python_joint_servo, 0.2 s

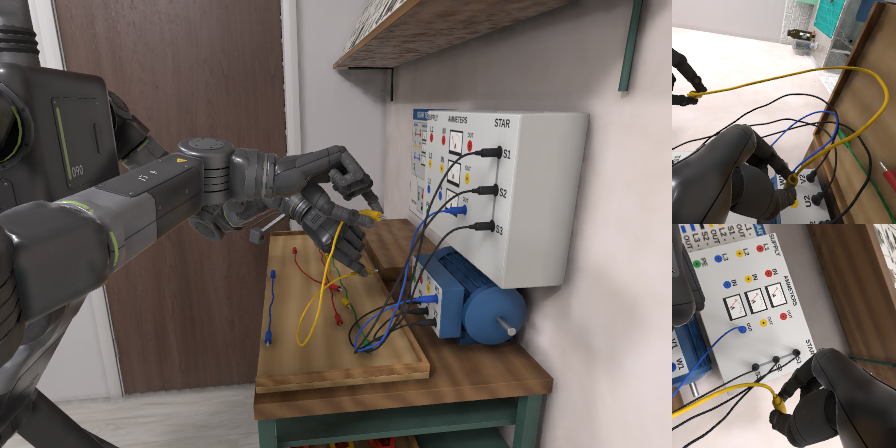R joints 58 57 -66 130 -4 -67 44, 522 -214 276, 74 -31 -60, 66 48 58, 1, tips 15 35 124, 16 57 125, 7 45 63, -10 43 56, -22 41 51. L joints 38 12 -47 98 29 -53 -42, 534 -64 132, 70 -5 -71, -8 98 -16, 0, tips 12 -35 124, 16 -57 126, 7 -45 63, -10 -43 56, -22 -41 51. Torso joints 369. Base. Camera 415 -754 418, 11 96 -28, 99 -11 -1
right.servo_j([1.009, 0.989, -1.144, 2.267, -0.066, -1.177, 0.759])
right.gripper.move(0.001)
right.move_thumb(0.015, 0.035, 0.124)
right.move_index(0.016, 0.057, 0.125)
right.move_middle(0.007, 0.045, 0.063)
right.move_ring(-0.010, 0.043, 0.056)
right.move_little(-0.022, 0.041, 0.051)
left.servo_j([0.670, 0.201, -0.822, 1.713, 0.502, -0.923, -0.731])
left.gripper.move(0.000)
left.move_thumb(0.012, -0.035, 0.124)
left.move_index(0.016, -0.057, 0.126)
left.move_middle(0.007, -0.045, 0.063)
left.move_ring(-0.010, -0.043, 0.056)
left.move_little(-0.022, -0.041, 0.051)
torso.move(0.369)
base.move(0.000, 0.000, 0.000)

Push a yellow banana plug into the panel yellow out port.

right.servo_j([1.011, 0.979, -1.148, 2.230, -0.091, -1.169, 0.741])
right.gripper.move(0.000)
right.move_thumb(0.017, 0.046, 0.120)
right.move_index(0.018, 0.046, 0.122)
right.move_middle(0.006, 0.044, 0.063)
right.move_little(-0.021, 0.041, 0.051)
left.servo_j([0.742, 0.206, -0.852, 1.490, 0.781, -0.720, -0.931])
left.move_thumb(0.015, -0.049, 0.120)
left.move_index(0.018, -0.044, 0.122)
